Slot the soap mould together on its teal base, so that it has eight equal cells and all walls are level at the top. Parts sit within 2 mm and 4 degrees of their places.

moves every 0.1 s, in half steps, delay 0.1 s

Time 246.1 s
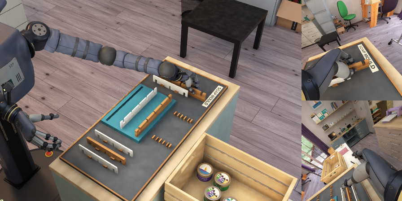C544 R417737455588541523523506403096t515488623i521606624m504606625r487607622l472604602e319747414 L548806574534592484445506417004t515464624i525446626m506445625r490460563l479461557e446771598

Lm499514493l500500498
L500496500r500500497l500500498
L500482500
L499464502r499499497l500499498
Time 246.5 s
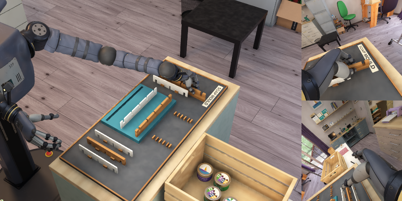C544 R417737455588541523523506403096t515488623i521606624m504606625r487607622l472604602e319747414 L548805574534592484445506417004t515465624i525446626m506445625r491460560l479461554e446771598

L497448501
L498440499
L500446500m500514492r500499498l500499498
L500460500
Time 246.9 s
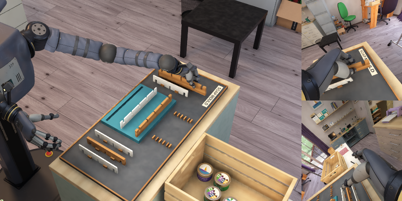C544 R417737455588541523523506403096t515488623i521606624m504606625r487607622l472604602e319747414 L548794574535592483445506417004t515465624i525446626m506445626r490459557l478460552e447768598

L500478500
Lr500498499l500499500
hold
hold
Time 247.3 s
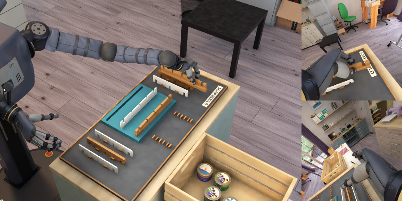C544 R417737455588541523523506403096t515488623i521606624m504606625r487607622l472604602e319747414 L548790574535592483445506417004t515465624i526447626m510445626r490458556l478459551e448766598

hold
L501490498503500508500t505468485
L503478497505500513500
L503472497505500513500
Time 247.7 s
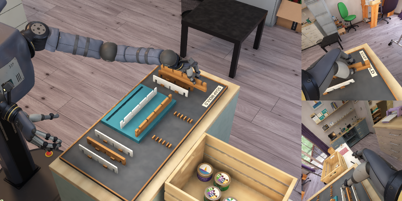C544 R417737455588541523523506403096t515488623i521606624m504606625r487607622l472604602e319747414 L549789574531594485445505417004t515465624i526447626m510445626r490457556l478458551e448765597

L503476499505500513500t506469485m495515491
L501486498
hold
L499500502
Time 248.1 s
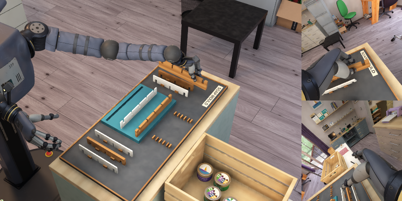C544 R417737455588541523523506403096t515488623i521606624m504606625r487607622l472604602e319747414 L549785574524596487444503417004t515465624i525447626m504445625r490457556l478458551e450758592

Li494516493m503513493
hold
hold
L478498495500510500500t502470486i499519492m499512493e494518532
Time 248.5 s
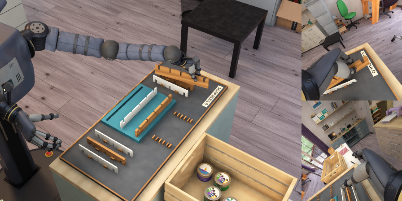C544 R417737455588541523523506403096t515488623i521606624m504606625r487607622l472604602e319747414 L549785574525596487444503417003t519464624i520444626m507446625r490457556l478458551e450758592

L456500487500522500500e486538561
L432502480500534500500t498471486i498520491m499510494
L415502475500542500500
L401502471501548498500i492516492m499514493
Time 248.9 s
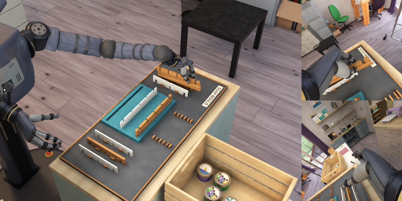C544 R417737455588541523523506403096t515488623i521606624m504606625r487607622l472604602e319747414 L538786570522596483430504429004t519465624i528447626m507445625r490457556l478458551e447765603

L397502467501550498500
L397502467500552500500
L397502467500552500500e463506578
L397502467500552500500
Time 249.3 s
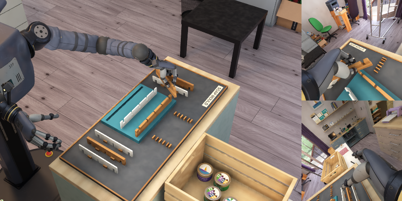C544 R417737455588541523523506403096t515488623i521606624m504606625r487607622l472604602e319747414 L516786563517596476409506459004t517465624i527448625m505444625r490457556l478458551e439773621

L397502467500552500500
L397502467498552499500
L397502467498552499500
L397502467498552499500
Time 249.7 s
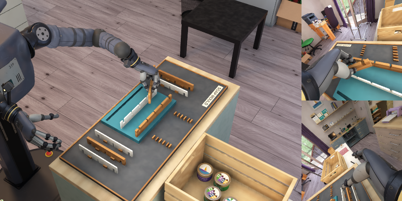C544 R417737455588541523523506403096t515488623i521606624m504606625r487607622l472604602e319747414 L494787556508596472400507496004t516465624i527448625m505444625r490457556l478458551e431772635

L399504466500552500500
L399506466500550500500
L399510466498550499500
L403520467498548499500t502469486i493515493m500516491
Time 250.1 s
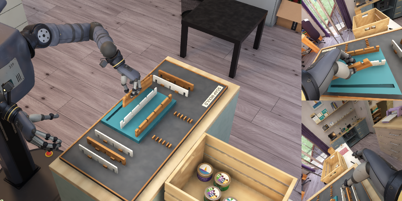C544 R417737455588541523523506403096t515488623i521606624m504606625r487607622l472604602e319747414 L471788549498596471406508533004t516465624i527448625m505444626r490457556l478458551e426768644

L415530470500544500500
L443538481500530500500
L474540490500514500500m496513493
L493528497
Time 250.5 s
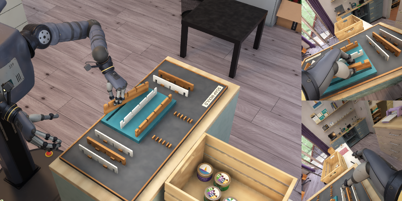C544 R417737455588541523523506403096t515488623i521606624m504606625r487607622l472604602e319747414 L456795544491596472418509557004t515465624i525447625m509445625r490457556l478458551e422767648

hold
L500500500497500501500t505469486m498514492
hold
hold
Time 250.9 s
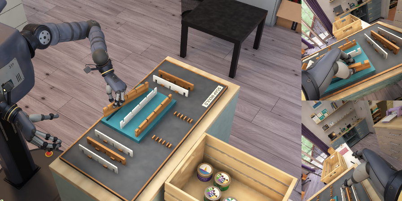C544 R417737455588541523523506403096t515488623i521606624m504606625r487607622l472604602e319747414 L455797543491595472419509558004t513465624i525447625m504444625r490457556l478458551e421768649

L501498498506490501500t507469486m502516491
L500498496511478500500
L498500495509476500500
L497504497507482499500
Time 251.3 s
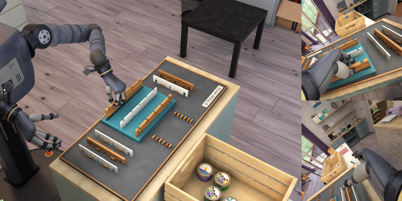C544 R417737455588541523523506403096t515488623i521606624m504606625r487607622l472604602e319747414 L455797543493597475413507549004t514465624i525447625m501446624r490457556l478458551e422771646

L498504499504490500500
Li495517492m504515491
L500500500
hold
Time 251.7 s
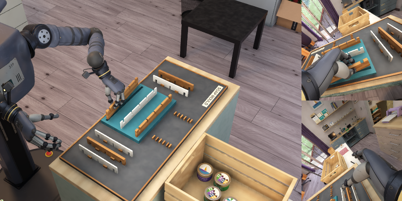C544 R417737455588541523523506403096t515488623i521606624m504606625r487607622l472604602e319747414 L455798543495597477410506544004t514465624i524447625m502446624r490457556l478458551e424775642

L500500500503502499500i497516492m499511494
L500496500503510497500i497516493m498510495
L501494498505516498500
L501498498505516498500t505468485i498516493m500512494
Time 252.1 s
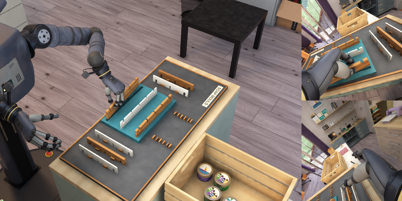C544 R417737455588541523523506403096t515488623i521606624m504606625r487607622l472604602e319747414 L455798543495598479413506548004t514465624i520446626m505446624r490457556l478458551e424774642

L500502500503514497500i502515494
L500502500t503469486i501517493
Lt501469486i497518492m498510495
hold
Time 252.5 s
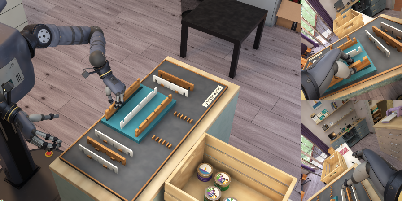C544 R417737455588541523523506403096t515488623i521606624m504606625r487607622l472604602e319747414 L455798543495598482417506555004t517464624i521445626m508446625r490457556l478458551e425773642

hold
L499500502498504499500t501473488i503515494
L499500502499508497500t501476490i503513495m500509495
L499498502499508497500t500478491i502513495m500508496
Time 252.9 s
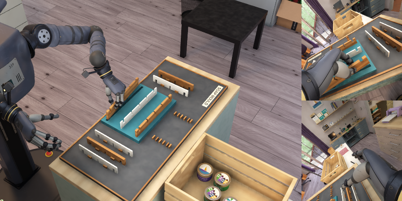C544 R417737455588541523523506403096t515488623i521606624m504606625r487607622l472604602e319747414 L455798543495598482418506557004t516464624i522445626m506446625r490457556l478458551e424772643

L499498502497508497500t499479492i498513495m499508496
L499500502497508497500t499480492m498507497
L499502502499506497500t499480493i498512495
L502504501t499481493
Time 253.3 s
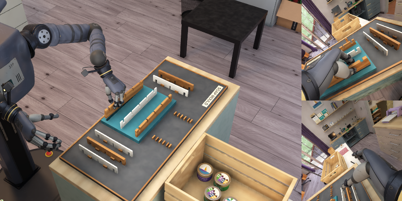C544 R417737455588541523523506403096t515488623i521606624m504606625r487607622l472604602e319747414 L455798543496598480421509561005t516464624i524445626m506445625r490457556l478458551e423770645

L502506501
Lt498481493m500506497
hold
hold
L502506501501500498500
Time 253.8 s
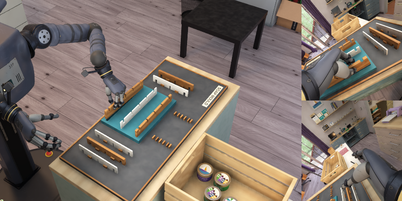C544 R417737455588541523523506403096t515488623i521606624m504606625r487607622l472604602e319747414 L455799543496598481422509562005t516465624i525445626m506445625r490457556l478458551e423770646

L504510502500500496500m500505497
L502512501502500496500
L502510501503500497500
L500510500503500497500
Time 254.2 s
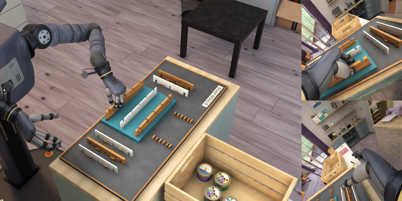C544 R417737455588541523523506403096t515488623i521606624m504606625r487607622l472604602e319747414 L456800543499598481422511561005t516465624i525445626m507445625r490457556l478458551e422771646

L500510500
L500510500501500498500
L500510500501500498500
L500512500
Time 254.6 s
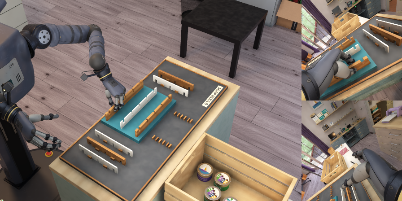C544 R417737455588541523523506403096t515488623i521606624m504606625r487607622l472604602e319747414 L455802543500599483422511561005t516465624i525445626m507445625r490457556l478458551e422772645

L499514502
L499512502502502501500t497482493m499504498
hold
hold
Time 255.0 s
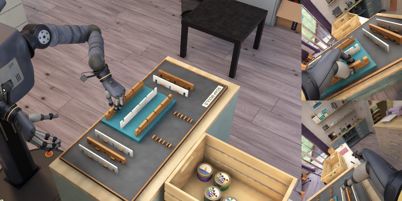C544 R417737455589540523523506403096t515488623i521606624m504606625r487607622l472604602e319747414 L455803543501599483422511561005t516465624i525445626m507445624r490457556l478458551e422773645

hold
L500508500499500502500
L501506498497500503500
L498508499
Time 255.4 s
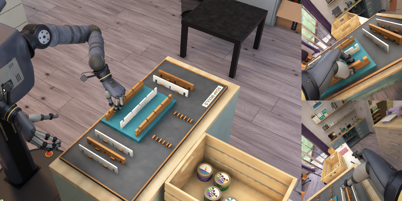C544 R417737455589541523523506403096t515488623i521606624m504606625r487607622l472604602e319747414 L455803543501598483422511561005t515465624i525445626m507445624r490457556l478458551e422773645

L497510503498502504500
L499512502
L503512499
L502512501
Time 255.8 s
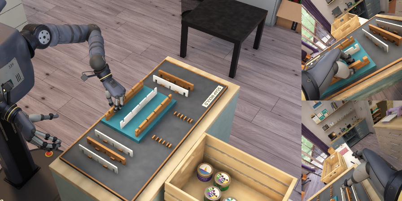C544 R417737455589540523523506403096t515488623i521606624m504606625r487607622l472604602e319747414 L455803543499598481422511561005t515464624i525445626m507445624r490457556l478458551e421772646

L501510503500500500500
hold
hold
L500506500t499486495i497510496m500504499
L500502500t500495499i499503499m500501500
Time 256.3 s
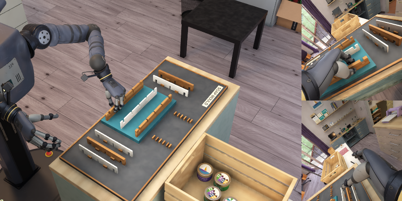C544 R417737455589540523523506403096t515488623i521606624m504606625r487607622l472604602e319747414 L455804543500598481422512561005t515464624i525445626m507445624r490457556l478458551e421772646

Lt500501500i500499500m500499500
Lt500502500i500498500m500498500
Lt500503500i500497500m500497500
Lt500504500i500496500m500496500
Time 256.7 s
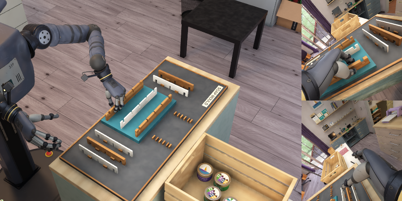C544 R417737455588541523523506403096t515488623i521606624m504606625r487607622l472604602e319747414 L455804543499598481422511561009t515467624i525443626m507443625r490457556l478458551e421772646

Lt500504500i500494499m500495500r500502504l501502503
Lt500501500l500501503
L498492499i499498499r500502507l501502505
L498476499m499499500l500501503
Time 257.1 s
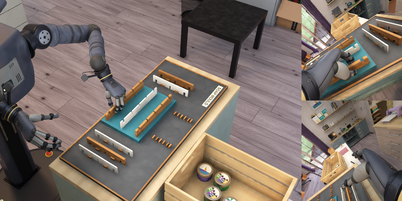C544 R417737455588541523523506403096t515488623i521606624m504606625r487607622l472604602e319747414 L455804543499598481422511561017t515470624i525438625m507438625r490458558l478460553e421772646

L501454503503500499500r500500502l500500502
L504430506503500497500r500500502l500500502
L512422517510498493500t500495500i500504500m500504500r500501503l501501503
L527430536521498488500l501501503
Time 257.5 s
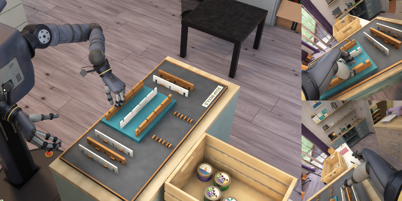C544 R417737455588541523523506403096t515488623i521606624m504606625r487607622l472604602e319747414 L455794544500598482422511561017t515469624i524437625m506437625r490459563l478460557e424769645

L539452555530496483500t500495500i500504500m500504500
L547480567535496476500t500496500i500504500m500504500r500500501
L549502570538496473500t500496500i500504500m500504500
L551516571540496474500t500496500i500504500m500504500
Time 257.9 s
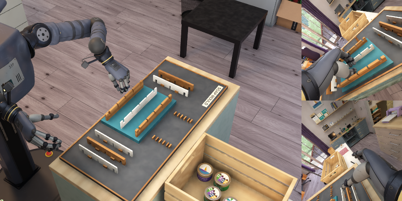C544 R417737455588541523523506403096t515488623i521606624m504606625r487607622l472604602e319747414 L464784555513599503422509561007t515464624i524442625m506442625r490460566l479461559e427761646

L550526569537494475500t499496500i500504500m500505500
L546534564535494476500t499496500i500504500m500505500
L537538554529496480500m500501500
L523538532518498489500t502486495i498507498m500506497r500500499l500500499
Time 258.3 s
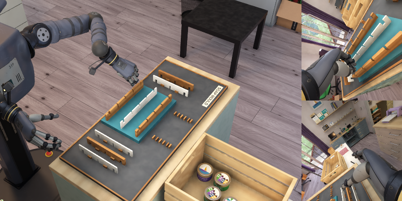C544 R417737455588541523523506403096t515488623i521606624m504606625r487607622l472604602e319747414 L475789571530590530421506560000t515459624i524447625m506448625r490460566l479461560e425756650

L509530513509500495500t504472486i496513494m499513492r500500497l500500497
L501516503t505464479i495517491m498517489l501500497
Lt504474487i497513494m499512493r500500497l501499497
Lt502485493i499509496m501505497r500500497l501499497
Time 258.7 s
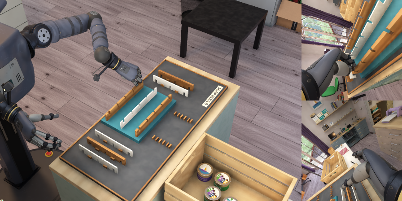C544 R417737455588541523523506403096t515488623i521606624m504606625r487607622l472604602e319747414 L479795576535585539421505560000t514452622i523449625m504452623r490460564l479461557e424757651

Lt500496497i498504498m499501500r500500497
L501502498t497504500i499502499m498497502r500500497l500500498
L501510498i499501500r500500497l500500498
L500516500i500501500m500497502r500499498l500499498
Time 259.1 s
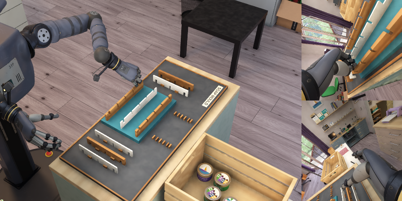C544 R417737455588541523523506403096t515488623i521606624m504606625r487607622l472604602e319747414 L479795576535585538421506560000t516453622i525447625m505452623r491460560l479460554e424757651

L501514498i500501500l500499500
L499510497t499499500i499503499m500499501r499499501
L497508503t499497499i498504499r499499502l500500502
L496508505t500495499i498505499m500501500r500500502l500501502
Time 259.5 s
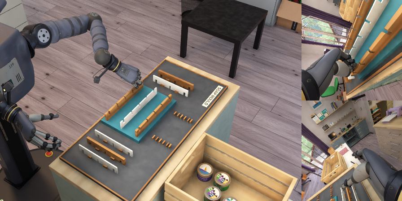C544 R417737455588541523523506403096t515488623i521606624m504606625r487607622l472604602e319747414 L479797576535585538421506560000t516454622i525447626m505452624r490459559l479459553e424758651

L497510501t500495499i498506498m500501499r500500502
L499512497t500494498i498507497m500502498
L500514500t501493498i498508497
L498516504t502492497i497509496m501504498
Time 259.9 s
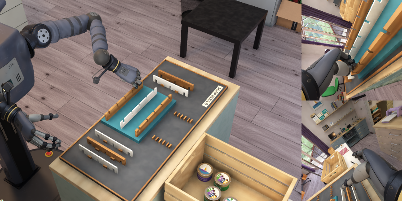C544 R417737455589540523523506403096t515488623i521606624m504606625r487607622l472604602e319747414 L478797576536585538421506560000t515452622i525446626m505451624r490459561l478460555e423758651

Lt502491497
hold
Lt502489496i497511496m500506497r500500499
hold
Lt502488494i497513495m499507496
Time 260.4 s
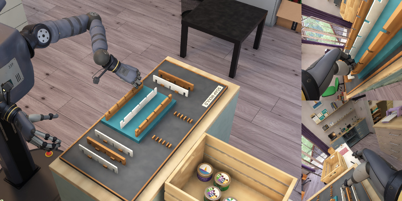C544 R417737455589540523523506403096t515488623i521606624m504606625r487607622l472604602e319747414 L478797576536585538421507560000t515450622i524445626m506451624r490459561l478460555e423758651

Lt502487494m499508496l501499499
L499508502t502486493i497514494r500499499
L499490502t502485493m500508496
L500472500500500500500t502484492i496514494m500509495
L500458500t502483491i496514494
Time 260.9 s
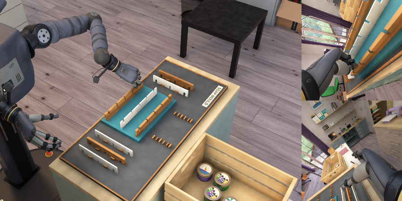C544 R417738455588541523523506403096t515488623i521606624m504606625r487607622l472604602e319747414 L478796576535585538421506560000t516450622i524447626m505452624r490458560l479459554e423758651

L498462499t502482491m499509495r500500499l500500499
L498480499t502481490i496515494
L500494500t502480489i496515493m499510494
L502500501t504481489i496515493
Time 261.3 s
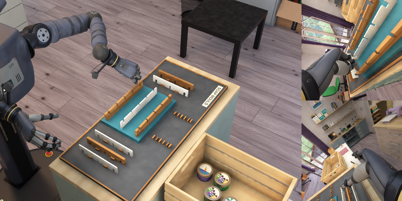C544 R417737455589540523523506403096t515488623i521606624m504606625r487607622l472604602e319747414 L478790576536585538421506560000t515449621i524448626m503454623r490458559l479459554e424756651

Lt504480489
Lt501482490i494513494m499507495
Lt498496496i496505497m498499499r500500502l500500502
Lt497516501i499492500m500486502r500500504l500500503
